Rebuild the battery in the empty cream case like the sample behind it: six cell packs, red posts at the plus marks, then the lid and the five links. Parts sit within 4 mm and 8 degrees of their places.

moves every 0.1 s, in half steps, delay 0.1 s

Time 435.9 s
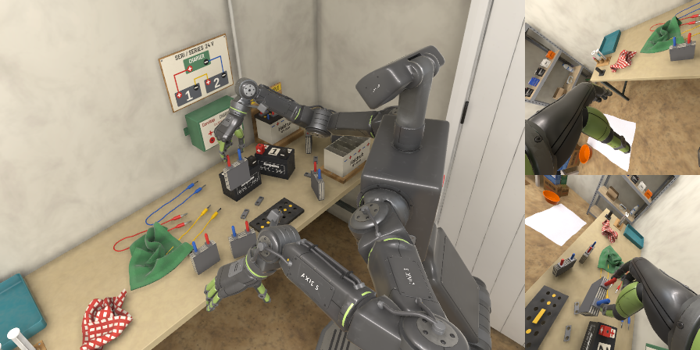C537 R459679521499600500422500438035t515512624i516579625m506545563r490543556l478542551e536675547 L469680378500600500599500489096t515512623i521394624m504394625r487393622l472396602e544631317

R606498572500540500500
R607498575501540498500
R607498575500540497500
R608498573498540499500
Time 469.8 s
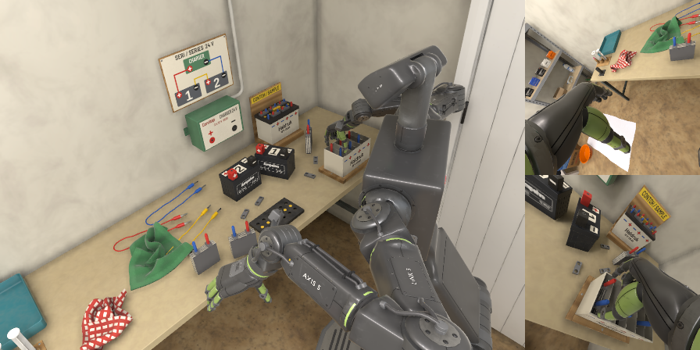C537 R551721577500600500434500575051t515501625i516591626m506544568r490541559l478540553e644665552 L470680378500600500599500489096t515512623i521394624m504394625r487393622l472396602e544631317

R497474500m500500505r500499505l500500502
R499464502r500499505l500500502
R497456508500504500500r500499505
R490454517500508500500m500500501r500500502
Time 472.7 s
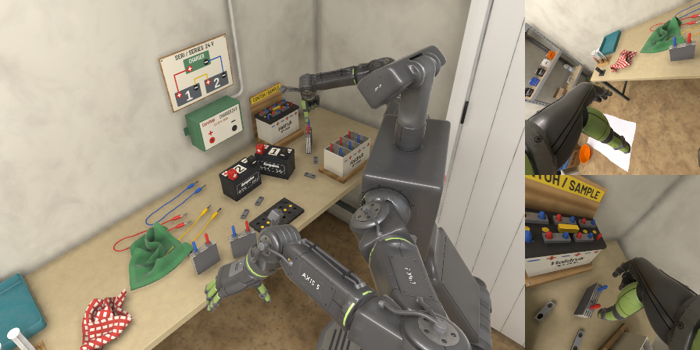C537 R527712629500600500516500599049t515503625i515590626m506543574r490540566l479540559e592646574 L469680378500600500599500489096t515512623i521394624m504394625r487393622l472396602e544631317

R504532495500498500500t500499500i500501500
R504536495t500504500i500495500m500500499r500500499
R502532497t500502500i500499500m500501500r500501500
R501524498t500506500i500494500m500500499r500500499
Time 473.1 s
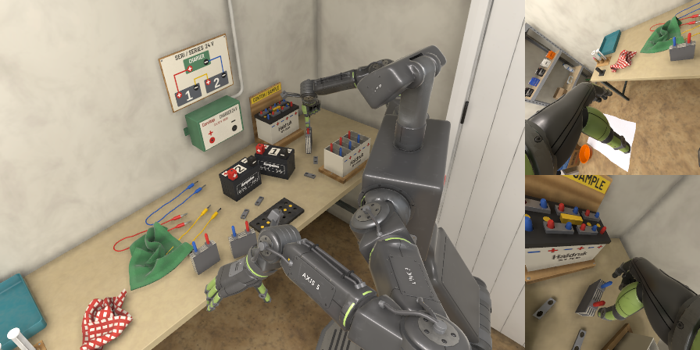C537 R528718628500600500514500599046t515504625i515588626m506543574r490540566l479540559e592648574 L469680378500600500599500489096t515512623i521394624m504394625r487393622l472396602e544631317

R501514498t500500499i500502500m500500501r500500501l500499501e493498500
Rt500505500i500494500m500500499r500500499l500499500
R498498499t500498500i500503500m500500501r500500501
hold
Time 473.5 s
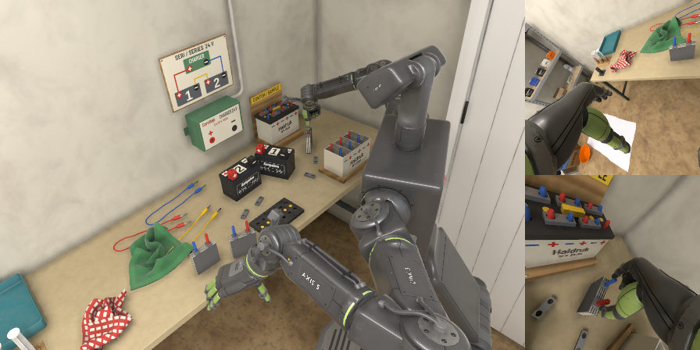C537 R528722628500600500515500599041t515508624i515585626m506544574r490540566l479539559e591648574 L469680378500600500599500489096t515512623i521394624m504394625r487393622l472396602e544631317

hold
R501500498t500503500i500498500
R501502498t500503500l500500501
Rt500503500
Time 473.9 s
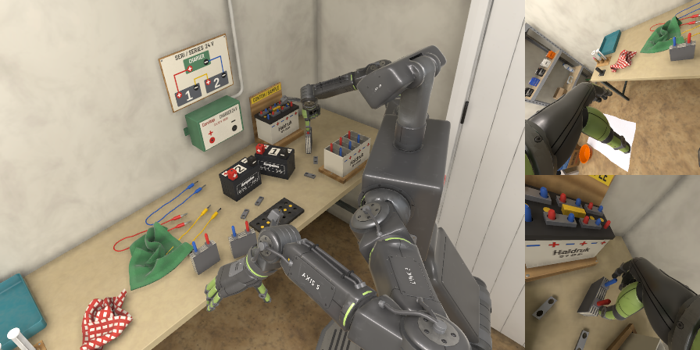C537 R528723628500600500515500599043t515507625i515587626m506544575r490540567l479539559e591648574 L469680378500600500599500489096t515512623i521394624m504394625r487393622l472396602e544631317

Rt500503500i500497500
Rr500500499
Rt500503500i500497500
Rt500498500i500496500
hold
Rt500502499i500498499m500500499l501500499
R500498497t500508499i500494499m500500497r500500498l501501498
R500498497t501511499i501492499r500500497l501500497
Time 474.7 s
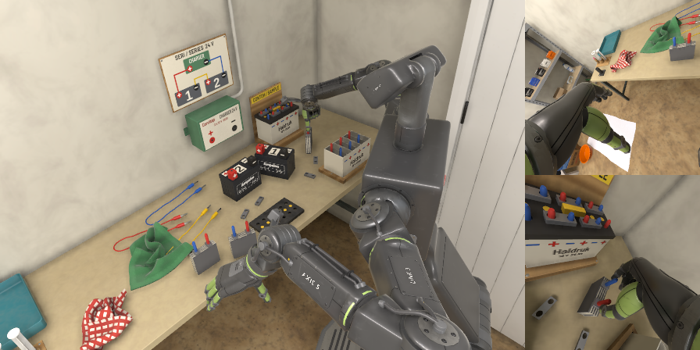C537 R528723628500600500515500599037t515510624i515581625m506544574r490540566l479539559e591648574 L469680378500600500599500489096t515512623i521394624m504394625r487393622l472396602e544631317

Rt500509500m500500497r500500497l501500497
Rt501515499i502485498m500500497r500500497
Rt501522497i502477496m500500497r500500497l500500497
Rt501522497i502477496m500500497r500500497
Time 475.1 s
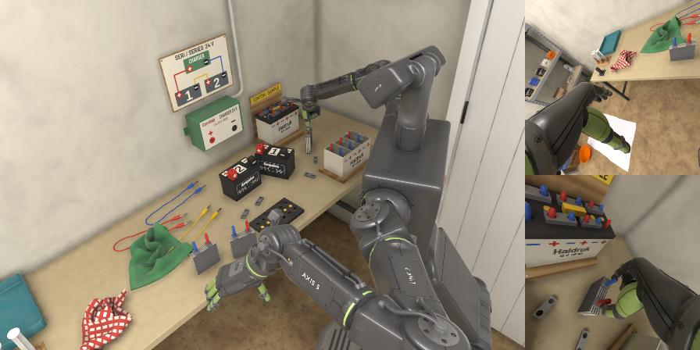C537 R528723628500600500515500599035t515512624i516580625m506544570r490540562l479539556e590648574 L469680378500600500599500489096t515512623i521394624m504394625r487393622l472396602e544631317

R501496498t501526496i502474495m500500497r500500497l500501498
R501490498m500500497r500501497l500501498
R500482497t502526495m500500497
R498464499
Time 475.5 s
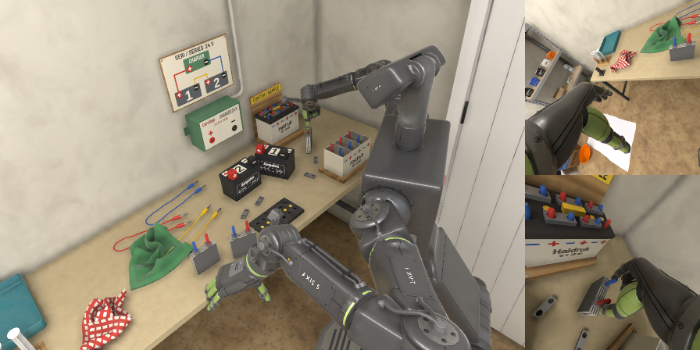C537 R528723628500600500515500599034t515513625i515579625m506544566r490540558l479540553e591648574 L469680378500600500599500489096t515512623i521394624m504394625r487393622l472396602e544631317

R498444499m500501498r499501499l500501499
R500418497
R501400496
R504390495500498500500m500501499r500501499l500501499
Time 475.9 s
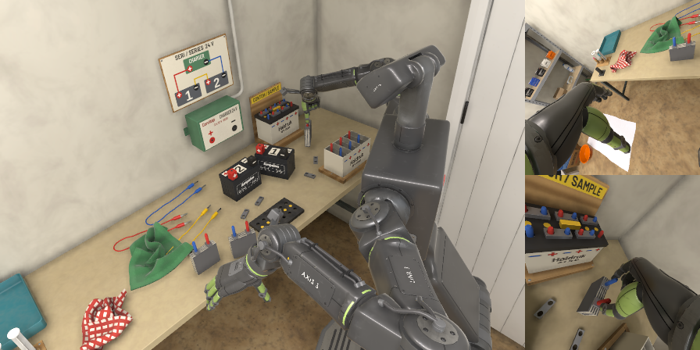C537 R528711628500600500515500599034t515513625i515580625m506545564r490541557l478541552e593646574 L469680379500600500599500489096t515512623i521394624m504394625r487393622l472396602e544631317

R510388493500494500500e522474497
R522394487500490500500
R536408479500482500500
R554430468500474500500
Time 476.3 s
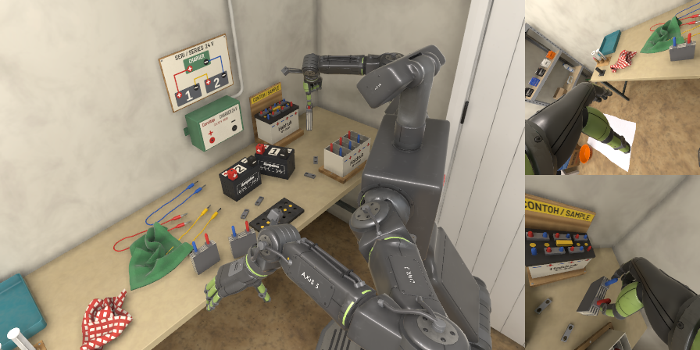C537 R531689627500600500509500600035t515513625i515580625m506546563r490542556l478542551e599642573 L469680378500600500599500489096t515512623i521394624m504394625r487393622l472396602e544631317

R573450459500464500500
R589470451500456500500
R601486445497450500500
R606496442497448500500e604592441
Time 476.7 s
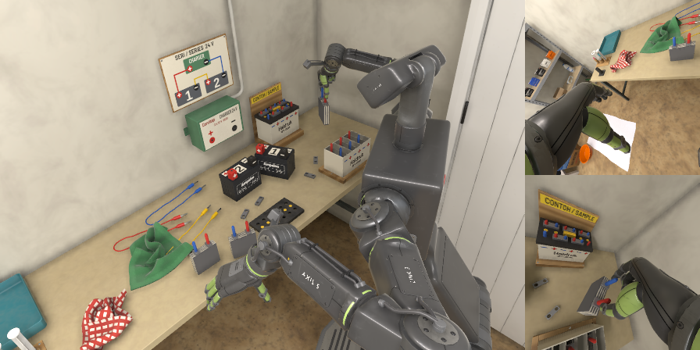C537 R548681618500600501480499598035t516513625i515580625m506546563r490542556l478542551e619651568 L469680378500600500599500489096t515512623i521394624m504394625r487393622l472396602e544631317

R603502442500448500500e591594431
R592504447500450500500e570578433
R581502455498456499500e551560441
R561500465498466499500
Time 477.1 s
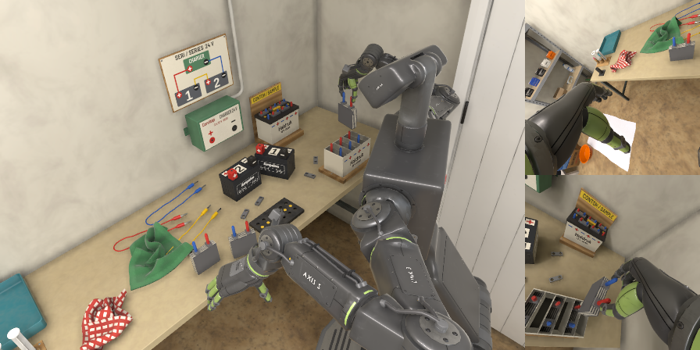C537 R570683607500600501446499584035t516513625i515580625m506546563r490542556l478542551e639669554 L470680378500600500599500489096t515512623i521394624m504394625r487393622l472396602e544631317

R542498474498476499500
R525496484498486499500t500525495r500501499
R512496491497492500500
R504494495
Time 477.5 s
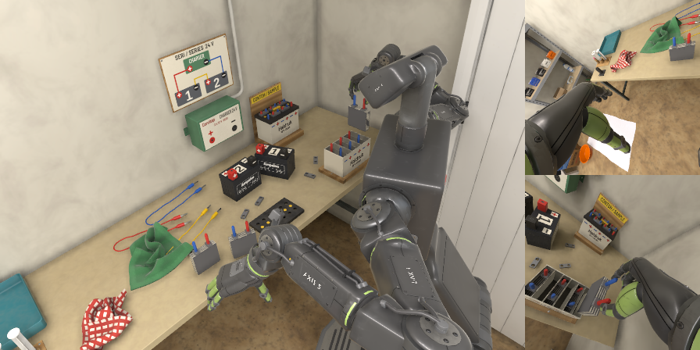C537 R579684602500600500434500575035t515513625i515580625m506546563r490543556l478542551e645676547 L470680378500600500599500489096t515512623i521394624m504394625r487393622l472396602e544631317

hold
hold
hold
hold
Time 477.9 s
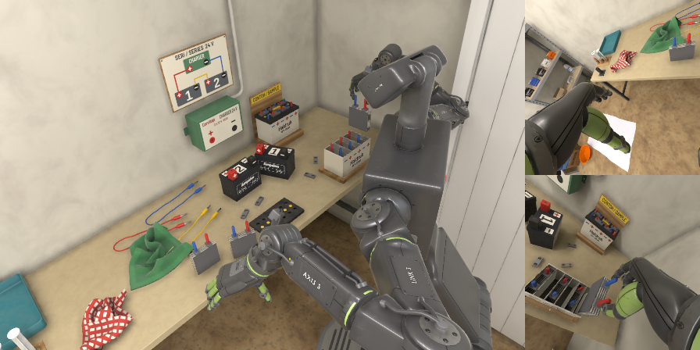C537 R579684602500600499433500574035t514513624i515580625m506546563r490543556l478542551e645676546 L470680378500600500599500489096t515512623i521394624m504394625r487393622l472396602e544631317

R497494498
hold
R494494498
hold
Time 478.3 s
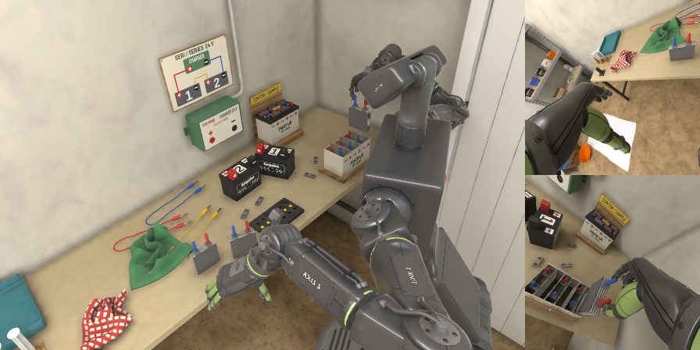C537 R579684602500600499433500574035t514513624i515580625m506546563r490543556l478542551e645676546 L470680378500600500599500489096t515512623i521394624m504394625r487393622l472396602e544631317

hold
hold
R500498497
R500506497
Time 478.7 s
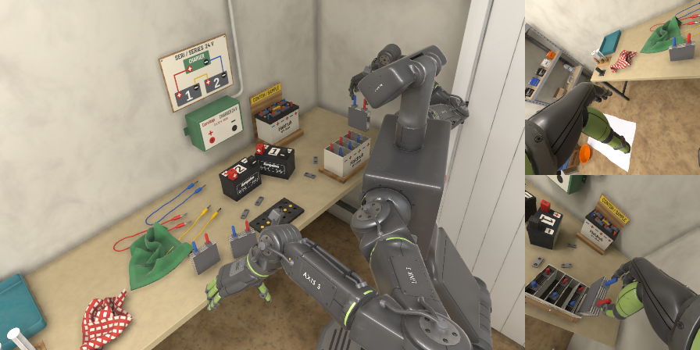C537 R579684602500600499433500574035t514513624i515580625m506546563r490543556l478542551e645676546 L470680378500600500599500489096t515512623i521394624m504394625r487393622l472396602e544631317

R500518497
R500528497e506516485
R500532497e508518483
R497530498e506516485
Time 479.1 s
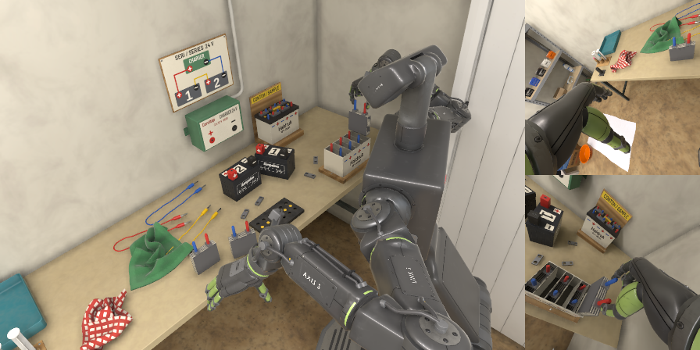C537 R579690602500600499433500574035t514513624i515580625m506546563r490543556l478542551e646678544 L470680378500600500599500489096t515512623i521394624m504394625r487393622l472396602e544631317

R497522498
R497512498
Rt503525495
hold
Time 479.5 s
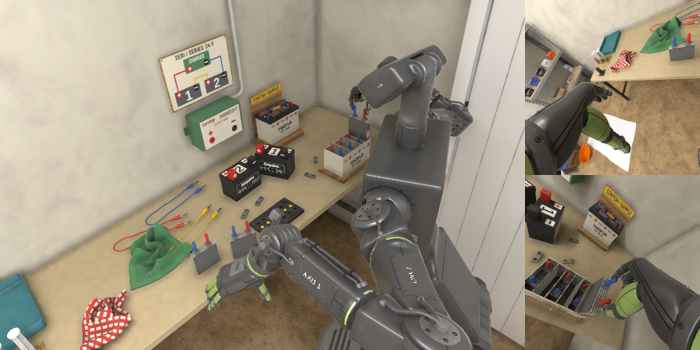C537 R579695602500600499433500574035t514513624i515580625m506546563r490543556l478542551e647680542 L470680378500600500599500489096t515512623i521394624m504394625r487393622l472396602e544631317

R498492499
hold
R498496499
R498506499
R497520498
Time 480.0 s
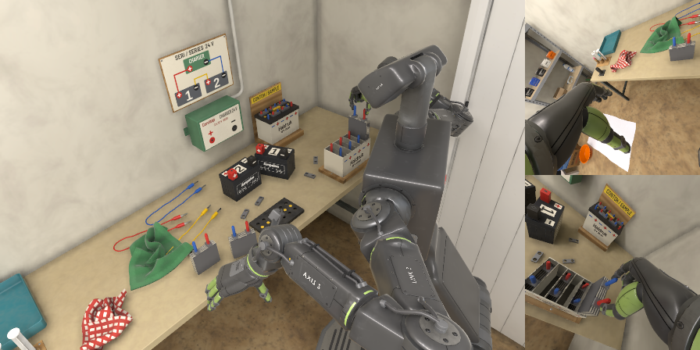C537 R579695602500600499433500574035t515513624i515580625m506546563r490543556l478542551e647680541 L470680378500600500599500489096t515512623i521394624m504394625r487393622l472396602e544631317

R497542498e505518484
R497564498e505526476
R498576499e508524473
R498578499e508520473
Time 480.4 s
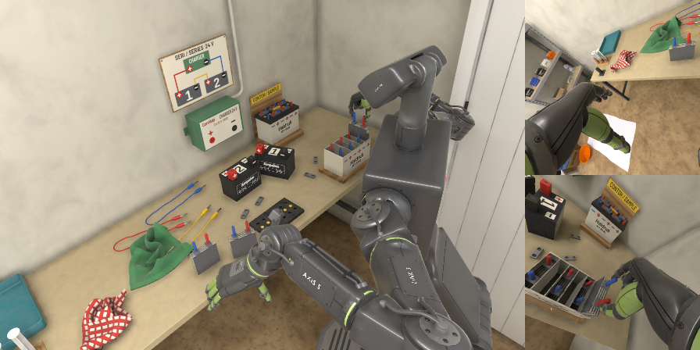C537 R579705602500600499433500574035t515513624i515580625m506546563r490543556l478542551e648684538 L470680378500600500599500489096t515512623i521394624m504394625r487393622l472396602e544631317

R498566496e504518478
R498548496e502516484
R498526499
R498510499
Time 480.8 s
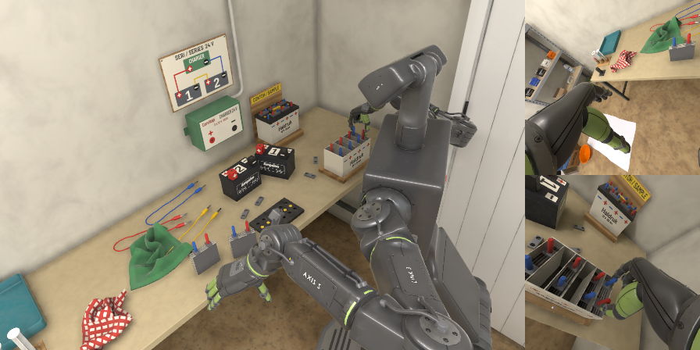C537 R579721602500600499433500574035t515513624i515580625m506546563r490543556l478542551e649688534 L470680378500600500599500489096t515512623i521394624m504394625r487393622l472396602e544631317

hold
hold
hold
R497500500t500520497i502481497
Rt500507500i501493500
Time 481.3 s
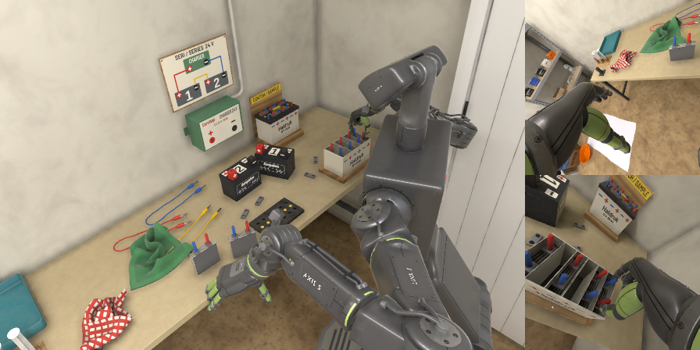C537 R579722602499600500433500574035t515512624i515579625m506546563r490543556l478542551e649688533 L470680378500600500599500489096t515512623i521394624m504394625r487393622l472396602e544631317

R497498500t500499500i500501500
R497496500t500497500i500503500
R497496500t501496500i500505500
R497494500t500490500i500511500m500499505r500498504l500498504
R498490499t500493500i500509500m500498507r500499503l500499503
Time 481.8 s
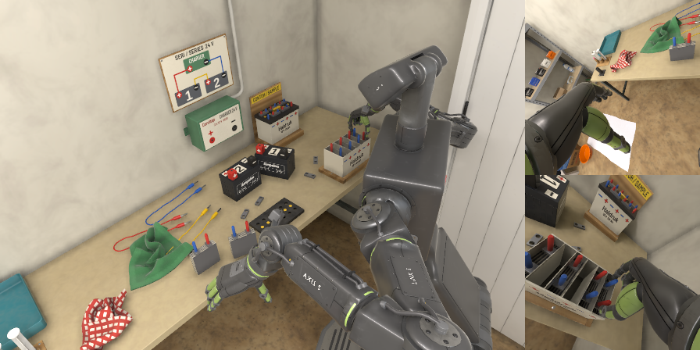C537 R579722602500600500433500574042t515508625i515584626m506545563r490543556l478542551e649688533 L470680378500600500599500489096t515512623i521394624m504394625r487393622l472396602e544631317

R498484499t500496500i500505500m500498507r500498506l501498505
R497474500t501500500m500500506r500499504l501500503
R497462500t500501500m500500504l500500503
R491452496501498498500m500500503r500500502l500500502e499490512
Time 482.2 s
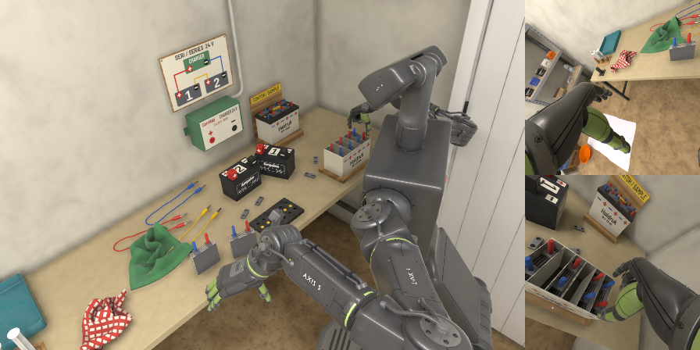C537 R579717602500600500433500574051t515502625i514591626m506544572r490540562l478540556e649687534 L470680378500600500599500489096t515512623i521394624m504394625r487393622l472396602e544631317

R481450488500496500500r500500502e494492515
R464456475500492500500r500500502l501500501e493490520
R446466462500488500500r500500502l501500501e490488523
R425480447500482500500r500500502e483486530
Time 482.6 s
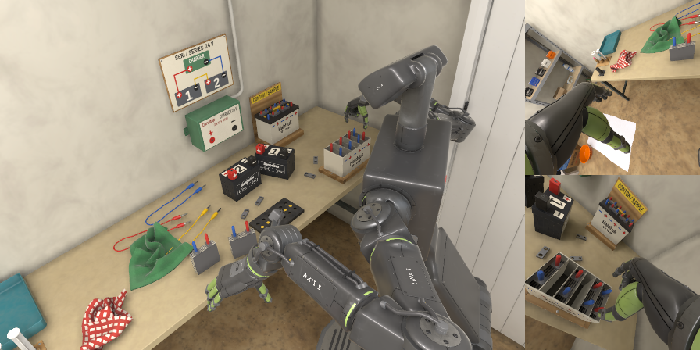C537 R573708598500600500430500571050t515502625i514591626m506543574r490540564l479540558e648684538 L470680378500600500599500489096t515512623i521394624m504394625r487393622l472396602e544631317

R409492435500476500500l500499501e479484534
R401500426500474500500e473480542
R396504422498474499500e465472554
R395504424500474500500e458452563
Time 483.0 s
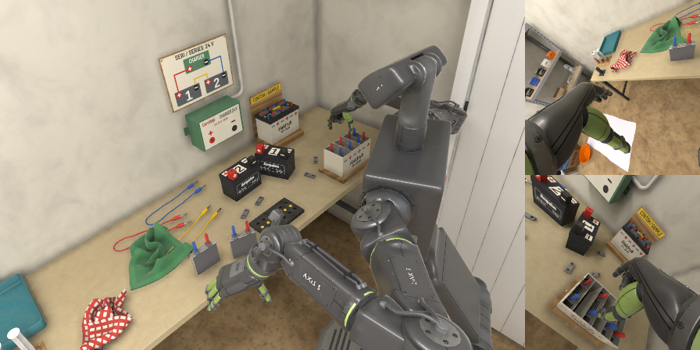C537 R554706583500600500418500558050t515502625i514591626m506543574r490540566l479539559e644681545 L470680378500600500599500489096t515512623i521394624m504394625r487393622l472396602e544631317

R396502425500474500500e453416573
R397504421499472502500e438390576
R399504417499472502500e416390572
R401504411499474502500
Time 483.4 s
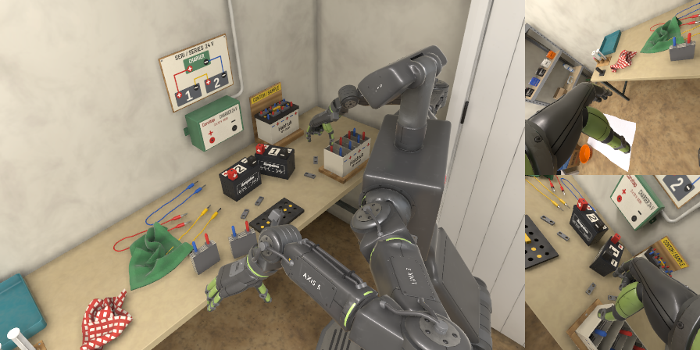C537 R532707566501600501408500540050t515502625i514591626m506543574r490540566l479539559e633664561 L470680378500600500599500489096t515512623i521394624m504394625r487393622l472396602e544631317

R405504407499474502500
R410504403499474502500
R417504401499474502500
R418502399499474502500
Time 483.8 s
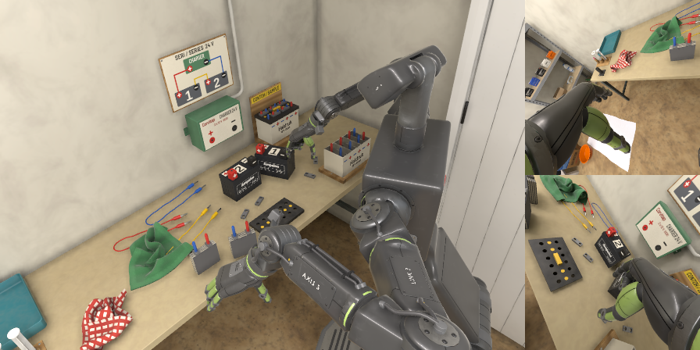C537 R512708546500600500402500522050t515502625i514591626m506543574r490540566l479539559e608646572 L469680378500600500599500489096t515512623i521394624m504394625r487393622l472396602e544631317

R418502399499474502500
R419502397499474502500
R421502399499474502500
R421502399500474500500
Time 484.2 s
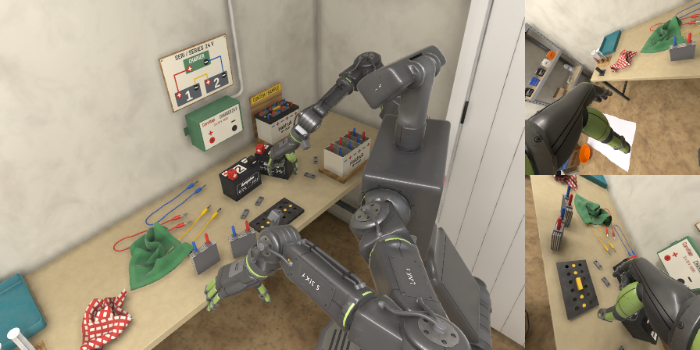C537 R494709523500600500400500502050t515502625i514591626m506543574r490540566l479539559e578639572 L469680378500600500599500489096t515512623i521394624m504394625r487393622l472396602e544631317

R421502399500474500500e379492455
R421502399500474503500e388494446
R423502400500474503500e395496437
R424502401499474502500e403498430
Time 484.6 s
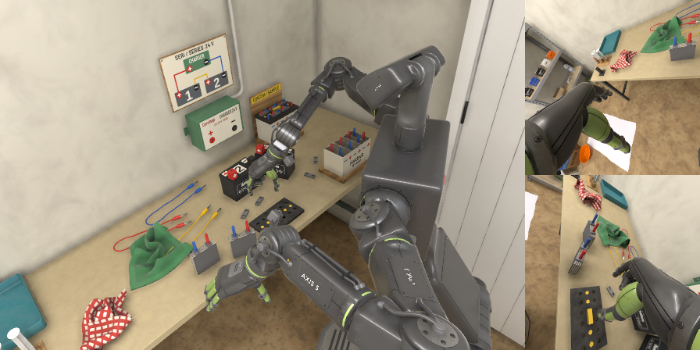C537 R477710501501600500402501483050t515502625i514591626m506543574r490540566l479539559e551637562 L469680378500600500599500489096t515512623i521394624m504394625r487393622l472396602e544631317

R427502408499476502500e414502428
R437500421499480502500
R451500439499484502500
R468498459500488503500
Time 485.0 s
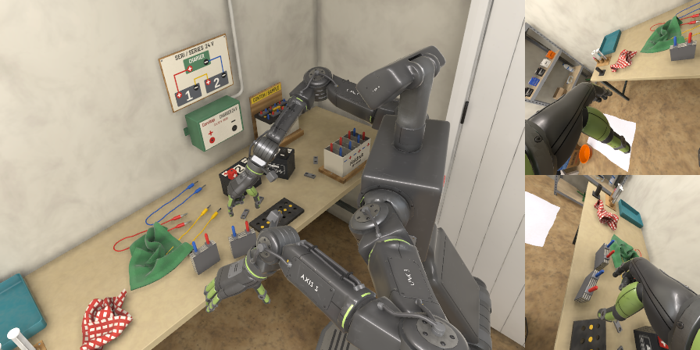C537 R462711482501600500406501467050t515502625i514591626m506543574r490540566l479539559e533637547 L469680378500600500599500489096t515512623i521394624m504394625r487393622l472396602e544631317

R481498476500492503500
R493498490
hold
hold
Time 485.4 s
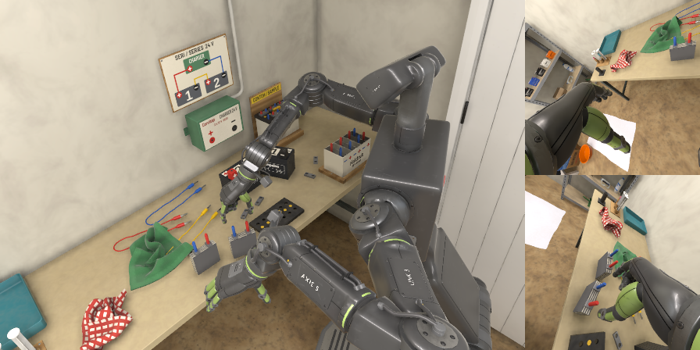C537 R458711477500600500407500462050t515502625i514591626m506543574r490540566l479539559e528639542 L469680378500600500599500489096t515512623i521394624m504394625r487393622l472396602e544631317

hold
R502498501
Rt500503500i500497500
R502504501
R503512500t501500500i500501500
R504522498500498500500t501507500i501495500m500500499r500500499l500500499
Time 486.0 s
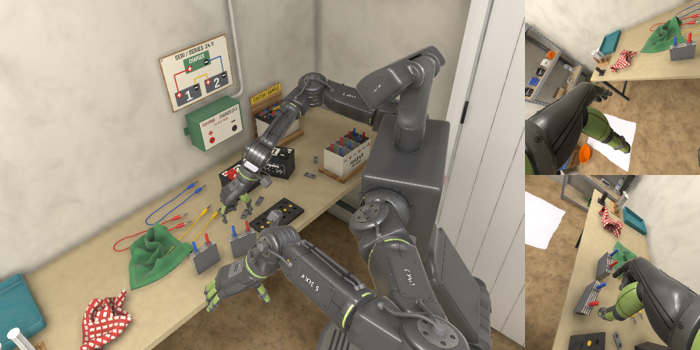C537 R458712477500600500407500462047t515505625i515589626m506543574r490540566l479539559e528639542 L469680378500600500599500489096t515512623i521394624m504394625r487393622l472396602e544631317

R504530495t500501500i501498500m500501500r499500500l501500500e492514491
R502536497t500508500i501493500m500500499r500500499l500500499
R503532500t500498500i500501500m500500501r500500501l500500501
R504524501
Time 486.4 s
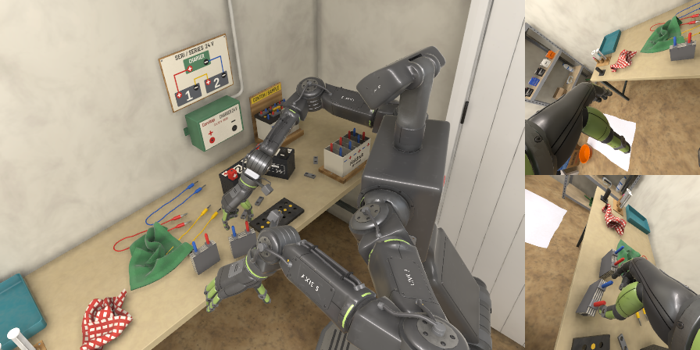C537 R458719476500600500408500461040t515509625i516584626m506544574r490540565l479539559e526643540 L469680378500600500599500489096t515512623i521394624m504394625r487393622l472396602e544631317

R503514500t500496500
R502506501t500498500
hold
hold
